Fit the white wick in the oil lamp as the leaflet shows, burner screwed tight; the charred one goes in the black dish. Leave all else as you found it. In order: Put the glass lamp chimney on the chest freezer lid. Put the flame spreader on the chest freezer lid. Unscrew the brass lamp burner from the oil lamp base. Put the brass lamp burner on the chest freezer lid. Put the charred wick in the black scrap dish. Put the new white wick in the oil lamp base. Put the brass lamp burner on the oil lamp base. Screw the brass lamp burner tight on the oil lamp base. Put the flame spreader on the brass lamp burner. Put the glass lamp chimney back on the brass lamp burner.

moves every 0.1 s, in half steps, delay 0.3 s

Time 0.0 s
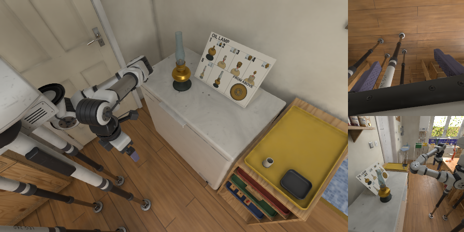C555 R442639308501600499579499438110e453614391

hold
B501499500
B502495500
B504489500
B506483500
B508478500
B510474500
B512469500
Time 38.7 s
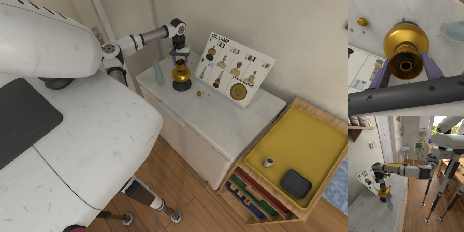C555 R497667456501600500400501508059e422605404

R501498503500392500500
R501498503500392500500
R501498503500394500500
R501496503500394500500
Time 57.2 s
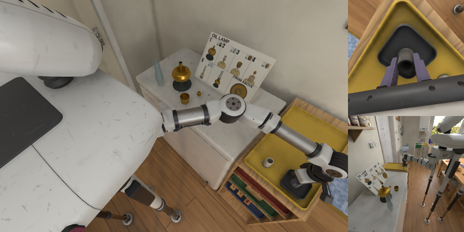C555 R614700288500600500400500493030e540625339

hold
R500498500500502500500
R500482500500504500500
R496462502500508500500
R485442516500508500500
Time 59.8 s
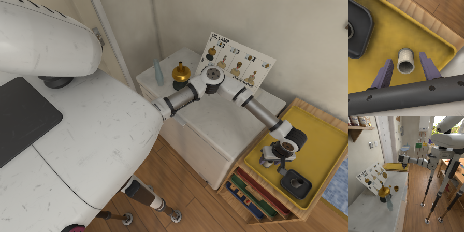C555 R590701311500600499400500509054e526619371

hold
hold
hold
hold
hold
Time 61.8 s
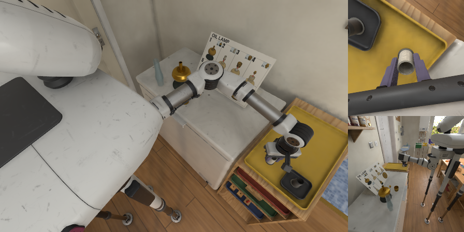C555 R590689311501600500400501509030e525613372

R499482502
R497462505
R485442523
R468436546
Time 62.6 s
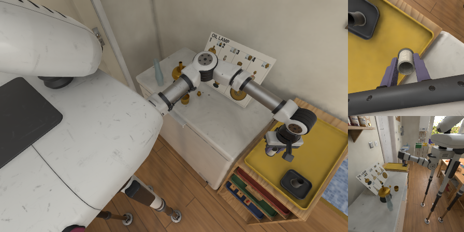C555 R586676317501600500400501509030e520606376

R437482593
R437482595
R437484595
R439482594
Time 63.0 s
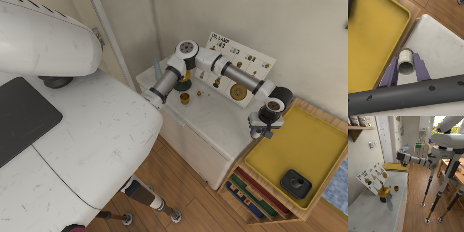C555 R574671336501600499400501509030e504602390

R437482593
R436482594
R436484594
R439484594e410504520
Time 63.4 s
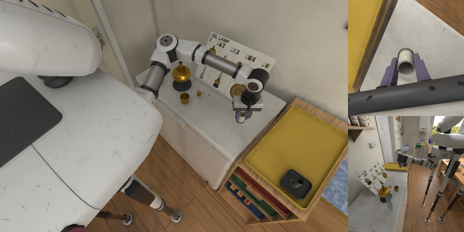C555 R561667356501600499400501509030e485600401

R439482594e412504514
R437482593e415504509
R437482593
R437484593
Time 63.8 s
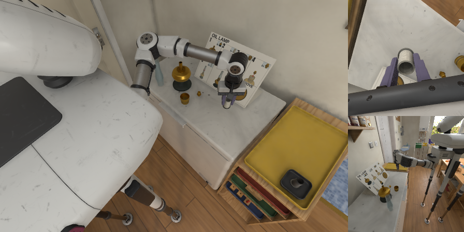C555 R549664376501600499400501509030e465599406

R436484594
R436482594
R439482594
R439482594
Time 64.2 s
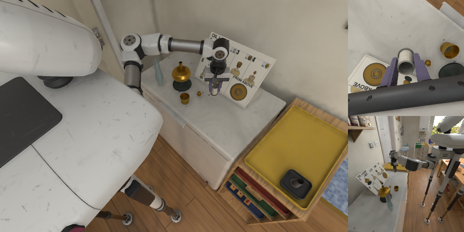C555 R536660395501600499400501509030e447600407

R437482593
R437482593
R437482593
R437482593
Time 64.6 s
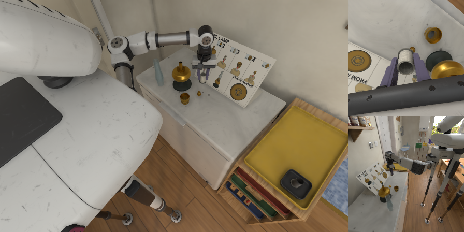C555 R523656415501600500400501509030e434600406

R437482593
R437482593e487508498
R438486591e490512501
R443492587
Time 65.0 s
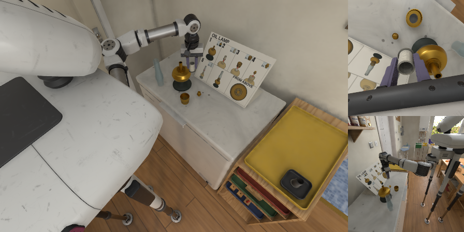C555 R510653434501600500400501509030e426601404

R458510564
R476526537
R490526515
R497514505
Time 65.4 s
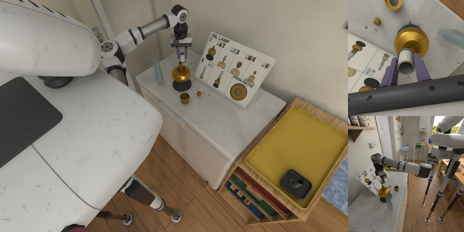C555 R498650453501600499400501509030e423603404

hold
hold
hold
hold
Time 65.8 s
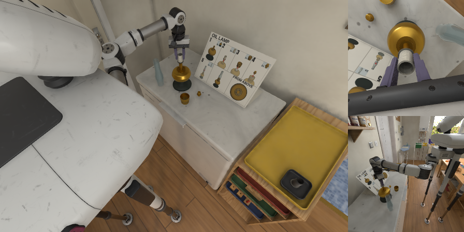C555 R496655456501600500400501509030e422605404

hold
R501500498
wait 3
R502502501
R501506503
R499508502
R499506502
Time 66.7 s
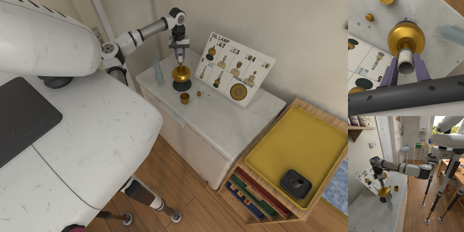C555 R497655456501600500400501509030e422605404

R500504500
hold
R500504500
R500506500
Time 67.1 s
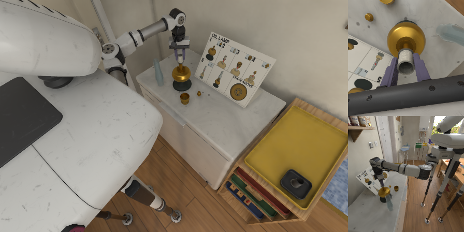C555 R497656456501600500400501509030e422606404

R500508500
R500510500
R500510500
R500512500
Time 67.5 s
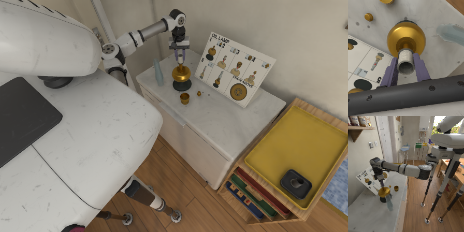C555 R497657456501600500400501509030e422606404

R500512500
R500512500
R500512500
R500512500
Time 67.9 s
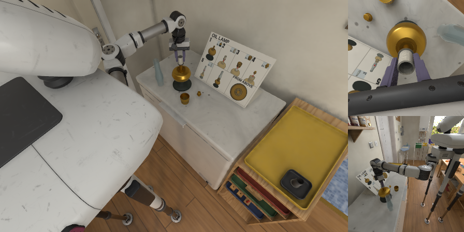C555 R497659456501600500400501509030e422607404

R500512500
R500512500
R500512500
R500510500
